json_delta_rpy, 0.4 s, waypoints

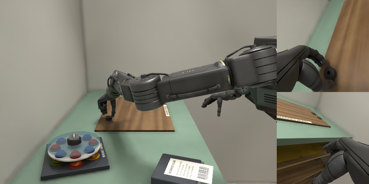R 431 -147 13, 20 29 -93, 98 -5 20, 81, tips 13 -10 103, 18 89 104, 3 90 105, -11 90 102, -24 88 86. L 667 320 43, 0 0 -100, -99 -15 0, 41, tips 13 -12 104, 20 -66 105, 5 -66 105, -9 -34 55, -18 -32 50. Base. Camera -196 848 430, 74 -61 -27, -64 -77 -1

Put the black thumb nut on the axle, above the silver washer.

{"right": {"position": {"x": 0.1, "y": 0.0, "z": 0.0}}, "left": {"position": {"x": 0.3, "y": -0.1, "z": -19.6}, "rotation": {"roll": 0.0, "pitch": 0.0, "yaw": -0.1}, "thumb": {"thumb_x": 0.1, "thumb_y": -0.7, "thumb_z": 0.1}, "index": {"index_x": 0.0, "index_y": 0.2, "index_z": 0.2}, "middle": {"middle_x": 0.0, "middle_y": 0.4, "middle_z": 0.2}, "ring": {"ring_x": -0.1, "ring_y": 0.7, "ring_z": -0.1}, "little": {"little_x": 0.2, "little_y": 0.0, "little_z": 0.1}}, "base": {"forward": 0.1, "left": -0.1, "turn_left": 0.0}}
